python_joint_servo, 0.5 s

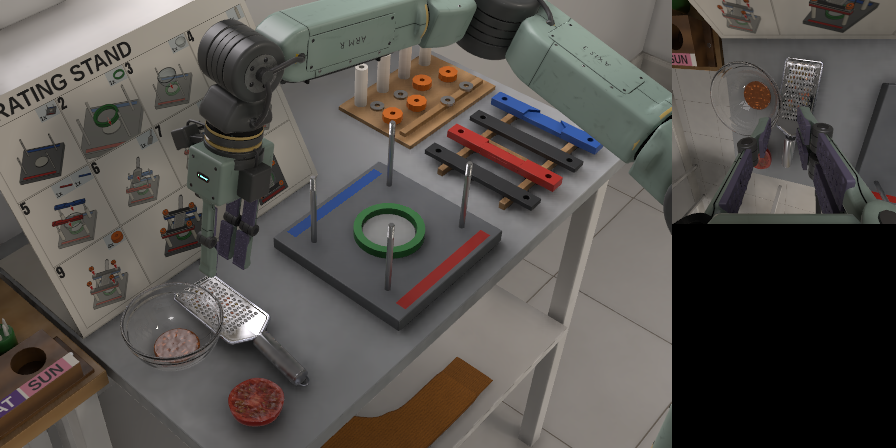R joints -8 104 -82 89 -73 85 80, 522 491 113, -8 22 -97, 32 -92 -23, 30. Torso joints 583. Base. Camera -204 772 882, 63 -38 -68, -51 -86 0
arm.servo_j([-0.135, 1.821, -1.432, 1.562, -1.273, 1.479, 1.395])
arm.gripper.move(0.030)
torso.move(0.583)
base.move(0.000, 0.000, 0.000)

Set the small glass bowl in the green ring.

arm.servo_j([-0.172, 1.786, -1.467, 1.537, -1.312, 1.427, 1.392])
